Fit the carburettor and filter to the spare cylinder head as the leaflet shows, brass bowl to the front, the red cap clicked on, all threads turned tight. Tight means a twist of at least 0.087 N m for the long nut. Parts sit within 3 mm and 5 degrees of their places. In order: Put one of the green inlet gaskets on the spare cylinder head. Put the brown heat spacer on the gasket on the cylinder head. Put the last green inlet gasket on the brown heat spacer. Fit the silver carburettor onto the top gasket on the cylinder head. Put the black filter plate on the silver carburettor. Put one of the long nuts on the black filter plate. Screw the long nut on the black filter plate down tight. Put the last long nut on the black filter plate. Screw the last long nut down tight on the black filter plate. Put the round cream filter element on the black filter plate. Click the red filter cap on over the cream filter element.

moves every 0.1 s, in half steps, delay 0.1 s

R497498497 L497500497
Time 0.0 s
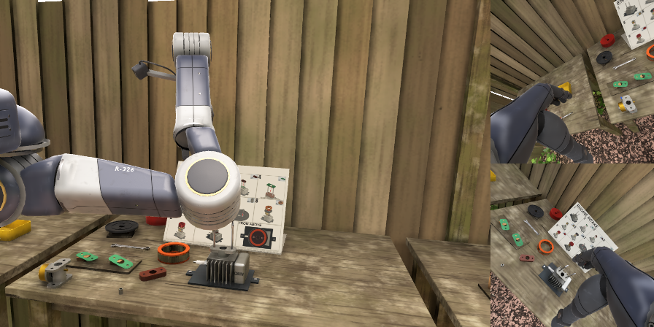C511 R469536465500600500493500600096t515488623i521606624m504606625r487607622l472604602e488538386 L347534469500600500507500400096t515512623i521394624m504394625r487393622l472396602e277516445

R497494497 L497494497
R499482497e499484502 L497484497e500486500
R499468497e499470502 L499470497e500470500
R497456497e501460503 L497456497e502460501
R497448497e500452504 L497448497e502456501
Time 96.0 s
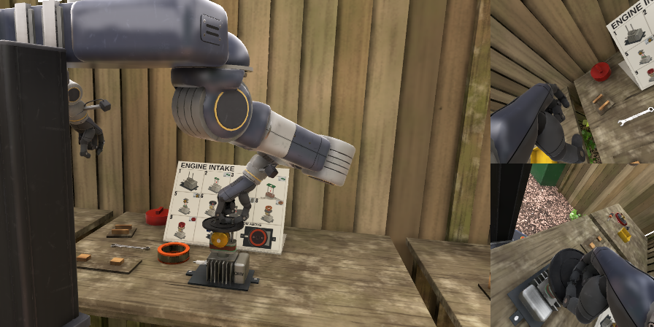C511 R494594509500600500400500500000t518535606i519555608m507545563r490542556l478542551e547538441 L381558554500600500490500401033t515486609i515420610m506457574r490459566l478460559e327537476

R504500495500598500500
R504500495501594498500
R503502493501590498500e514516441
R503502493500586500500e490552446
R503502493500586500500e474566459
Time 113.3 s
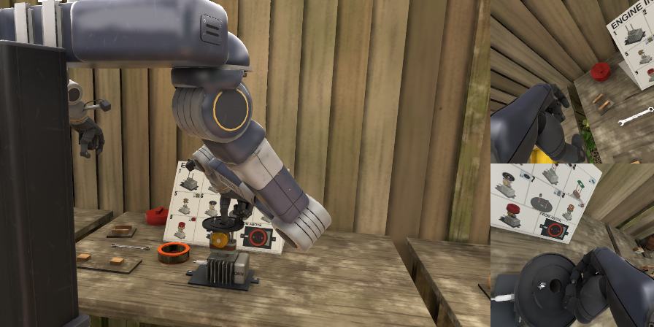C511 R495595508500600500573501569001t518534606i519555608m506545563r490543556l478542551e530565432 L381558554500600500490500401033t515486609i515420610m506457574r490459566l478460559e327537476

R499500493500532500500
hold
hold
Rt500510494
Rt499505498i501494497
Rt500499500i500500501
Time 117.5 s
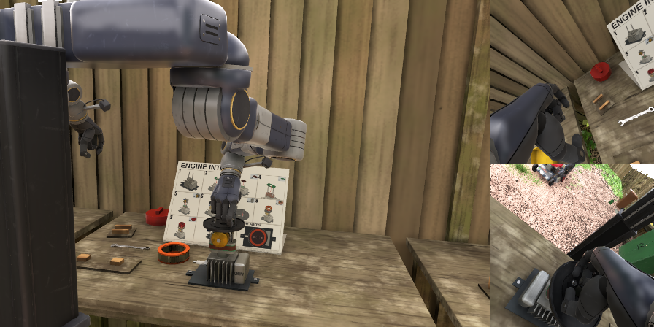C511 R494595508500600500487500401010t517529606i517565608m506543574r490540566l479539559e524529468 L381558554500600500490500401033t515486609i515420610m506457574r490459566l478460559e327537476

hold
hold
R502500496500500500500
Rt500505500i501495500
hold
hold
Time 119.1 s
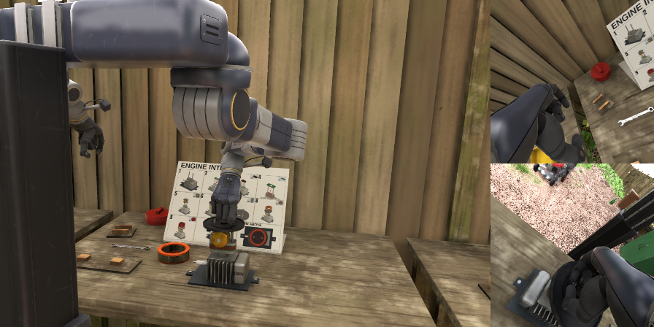C511 R493595508500600500487500401000t518534606i520554608m507543572r490540564l479539557e524529468 L381558554500600500490500401033t515486609i515420610m506457574r490459566l478460559e327537476

R501500498500554500500t501511494i501487492m500500497r500500497l501500497e523508481
R503500499500590500500m500500497r500500497
R503500499500602500500m500500497r500500497l500501498
R503500499502604501500t501511494m500500497r500500497l500500498e563532433
R503500499502606501500
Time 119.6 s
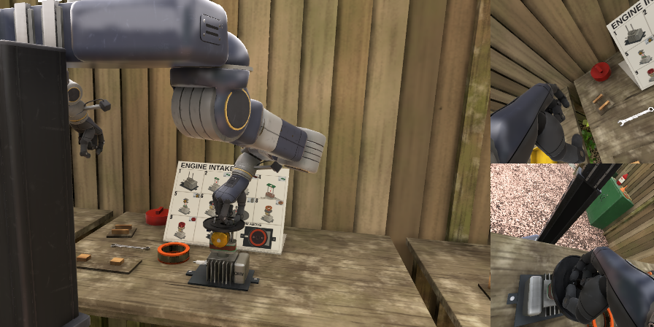C511 R493595509500600500421500439000t518534606i519555608m507543567r490540560l479539554e536535457 L381558554500600500490500401033t515486609i515420610m506457574r490459566l478460559e327537476

R505500498500606500500m500500497r500501498l500501498e558534414
R505500498500606500500
R505500498500606500500e541530407
R506500496500606500500m500501498r499501499l500501499
R506500496501602498500
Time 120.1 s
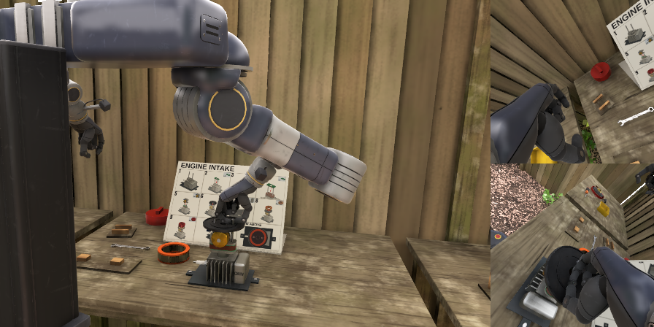C511 R494595509500600499407500535000t518534606i519555609m507544564r490541557l479541552e549543432 L381558554500600500490500401033t515486609i515420610m506457574r490459566l478460559e327537476

R505502493501596498500e504534432
R505502493501590498500m500501500r500501499l500501500e490542446
R503500493500588500500
R503500493500588500500
R503500493501590498500
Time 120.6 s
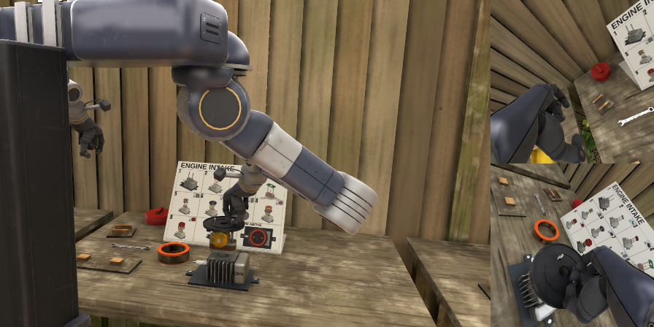C511 R495595509499600499468501595001t518535606i519555609m507545563r490542556l478542551e546554419 L381558554500600500490500401033t515486609i515420610m506457574r490459566l478460559e327537476

R503500493501598498500
R501500492501604498500
R501500492499606497500e433544556
R501500492499606497500e435526572
R501500492501606498500e433514578
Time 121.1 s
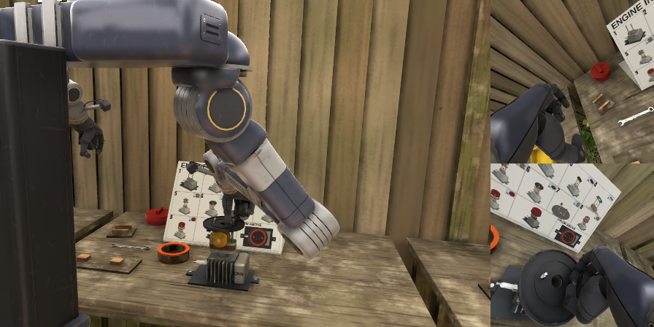C511 R495595509499600500552501585001t518534606i519555609m507545563r490542556l478542551e532566426 L381558554500600500490500401033t515486609i515420610m506457574r490459566l478460559e327537476

R499498491501586498500e444506566
R502498490498544499500
hold
R503500488
hold
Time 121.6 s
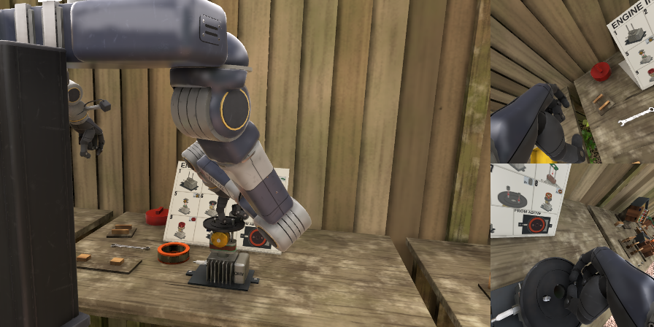C511 R495595509500600501586500550000t516535606i520555609m507545563r490542556l478542551e521568438 L381558554500600500490500401033t515486609i515420610m506457574r490459566l478460559e327537476

R503500488498502499500t502506497i501492495
Rt500501500i500499500
Rt500498500i500501500
Rt500497500i500503500
R504500491t500496500i499504500
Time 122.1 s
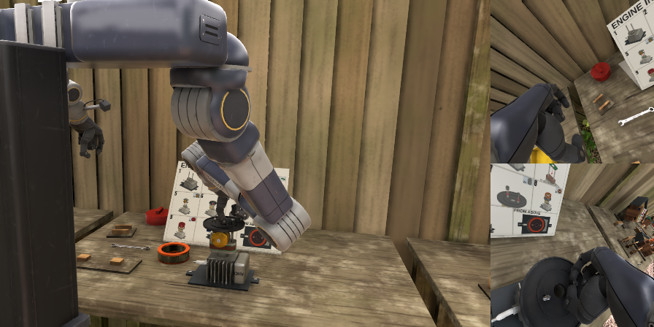C511 R495595508500600500587500550002t516534606i521556609m507545563r490542556l478542551e521568438 L381558554500600500490500401033t515486609i515420610m506457574r490459566l478460559e327537476

Rt500494501i499510500m500499502r500499502l500499501
Rt501497500i498511500m500499505r500497503l501498503
Ri497510500m500500506r500499506l501498506
Ri496510500m500500506l500500504
Rt501501500m500500506r500499503l500499502
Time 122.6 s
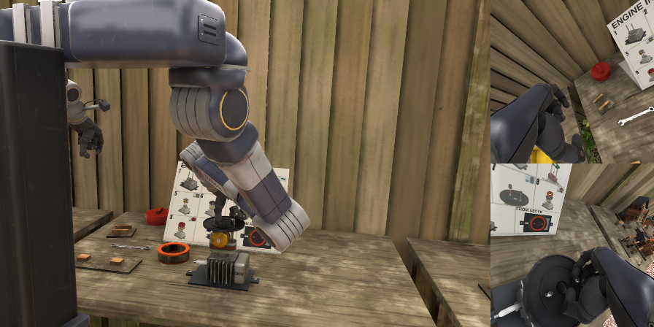C511 R493595508499600500586501550010t516528606i520562607m507544568r490540561l479540555e521568438 L380558554500600500490500401033t515486609i515420610m506457574r490459566l478460559e327537476

R510494496500492500500i496508501m500499505r500500502l500500502
R503492499500474500500i500498501r500500502
R500490500500450500500i500495501r500500502
R498490499500422500500r500500502l500500501e550490447
R498492499500402500500e565480434
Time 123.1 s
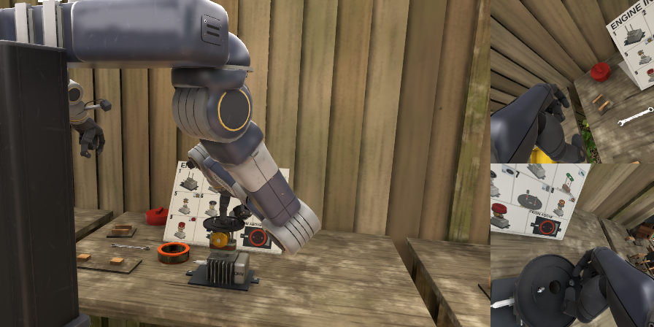C511 R495593508500600499563501578010t517529606i517566608m507543574r490540565l478540558e528567431 L381558554500600500490500401033t515486609i515420610m506457574r490459566l478460559e327537476

R501496498500396500500e566472435
R503498499502396501500l501500501
R500498500501396503500
R498500499499398502500l501499501
R498500499499402502500
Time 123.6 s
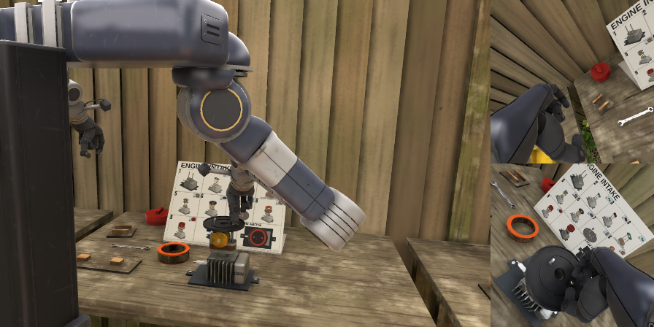C511 R495593508501600499469501595010t517530606i517565608m507543574r490540566l479539559e545555420 L381557554500600500490500401033t515486609i515420610m506457574r490459566l478460559e327537476

R500498500501408503500
R499496502501408503500
R497496501501404503500
R496496498502400501500
R497498497502398501500e480468585
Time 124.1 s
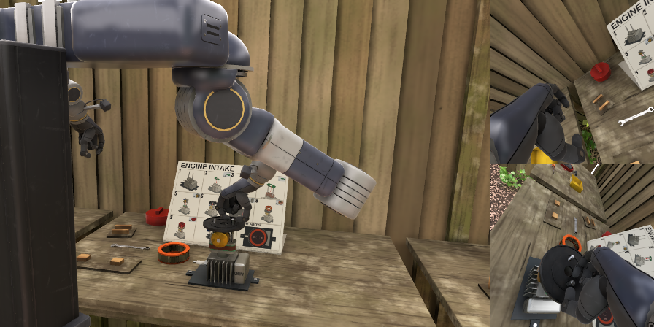C511 R494593509501600500406501533010t517529606i517565608m507543574r490540566l479539560e548545432 L381558554500600500490500401033t515486609i515420610m506457574r490459566l478460559e327537476

R497500497500396500500
R497498497500394500500
R495498496500396500500e450460594
R498498495500396500500
R500498494500396500500
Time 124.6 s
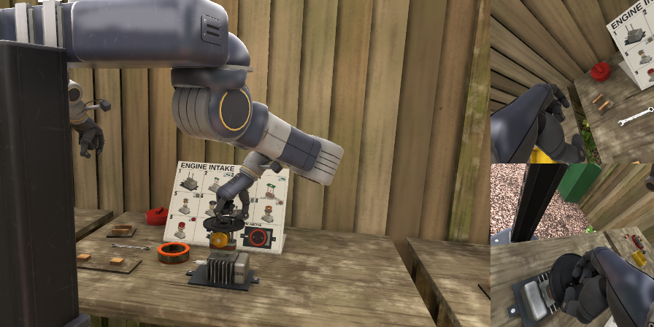C511 R494593508500600500421500438010t517529606i517565608m507543574r490540566l479539560e536535457 L381558554500600500490500401033t515486609i515420610m506457574r490459566l478460559e327537476

R500500494500396500500e436468564
R502504494500396500500
R502506494500398500500e449466544
R500508494500420500500e469460528
R502508494500448500500
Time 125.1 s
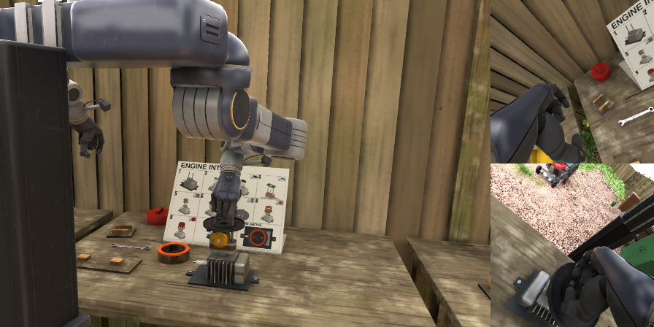C511 R494594508500600500502500400010t517529606i517565608m507543574r490540566l479539560e523526470 L381558554500600500490500401033t515486609i515420610m506457574r490459566l478460559e327537476

R502506496500474500500
R502502496500492500500
hold
hold
hold
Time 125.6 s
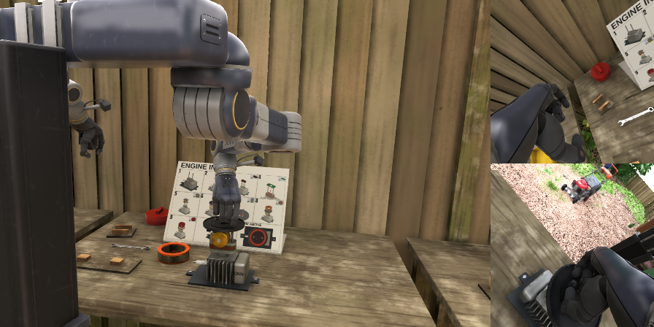C511 R494595508500600500514500401010t517529606i517565608m507543574r490540566l479539560e522525471 L381558554500600500490500401033t515486609i515420610m506457574r490459566l478460559e327537476

Rt500503500i500496500
Rt500505500i501495500
Ri501495500
Ri501495500
R502500496t500497500i500495500
Ri500495500
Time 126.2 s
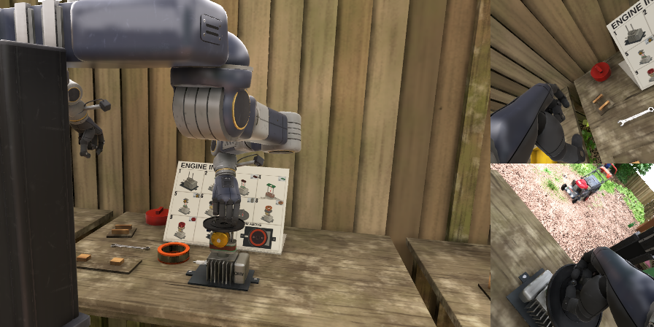C511 R494595508500600500514500401003t517533607i519558608m507543574r490540566l479539560e521525471 L381558554500600500490500401033t515486609i515420610m506457574r490459566l478460559e327537476

Ri500495500
Ri500495500
Rt501510496i502492495m500500499r500500499l500500499
Rt503520490i504485488m500500497r500500497l500500497
Rt504527483i506478480
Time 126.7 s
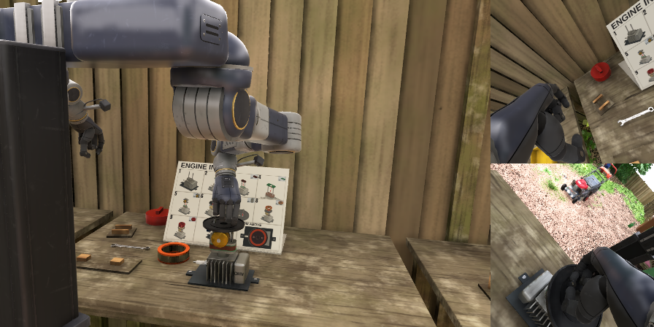C511 R494595507500600500514500401001t518533606i519553608m507543574r490540565l479539559e522525471 L381558554500600500490500401033t515486609i515420610m506457574r490459566l478460559e327537476

Rt503525484m500500497r500500497l501500497
R501500498502504501500t503526482i506475478m500500497r500500497l501501497
R501500498502534501500m500500497
R501500498500572500500m500500497r500500497l500500498
R503500499500590500500m500500497r500500497l500500498e534518475
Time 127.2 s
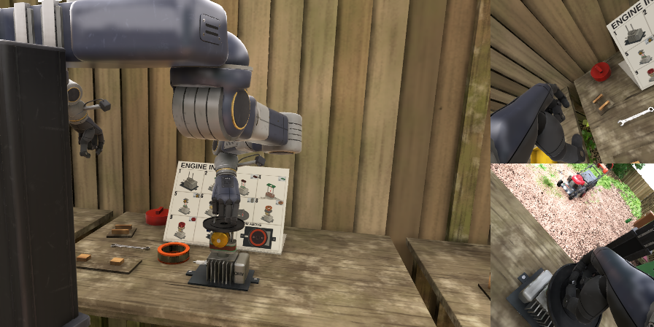C511 R493595508500600500503500400000t518535607i519555609m507544569r490540561l479540555e523526470 L381558554500600500490500401033t515486609i515420610m506457574r490459566l478460559e327537476

R503502499500592500500
R503502499502592501500m500500497r500501498l500501498
R503502499502592501500e558524444
R503502497500592500500
R505502498500594500500m500501498r499501499l500501499
